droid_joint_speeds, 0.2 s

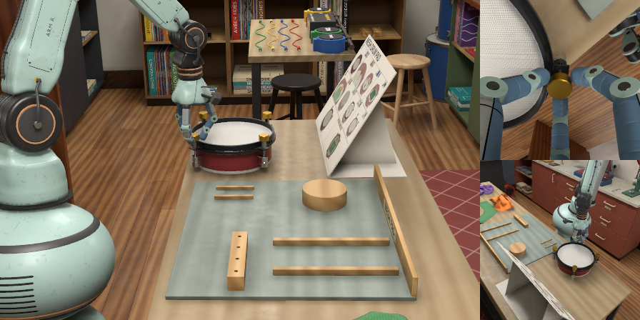R joints 50 13 119 11 42 -165, 249 -309 952, 1 0 -100, -29 96 -1, 26, tips 0 -21 147, 18 10 147, -18 11 147. Torso joints 249. Base. Camera -1341 -509 1538, 92 5 -38, 4 -100 -3

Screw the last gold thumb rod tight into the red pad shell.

[-0.01, 0.00, 0.01, -0.03, -0.01, 1.88, 0.86, 0.000, 0.000, 0.000, -0.005, -0.005, -0.011, 0.004, -0.005, -0.009, 0.000, 0.000, 0.000, 0.00]
